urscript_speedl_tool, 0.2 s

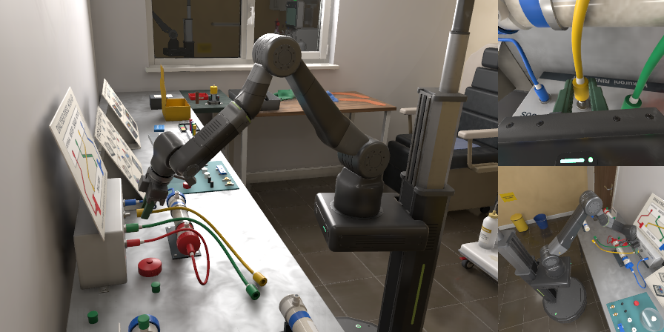R -283 570 1111, -39 91 14, 26 26 -93, 22. Base. Camera 663, 1 36 93, 100 -3 0

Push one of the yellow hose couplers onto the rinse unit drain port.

speedl(in_tool([-0.002, 0.004, 0.023, 0.00, 0.00, 0.00]), a=5)
rq_move(254)
set_base([0.000, 0.000, 0.00])
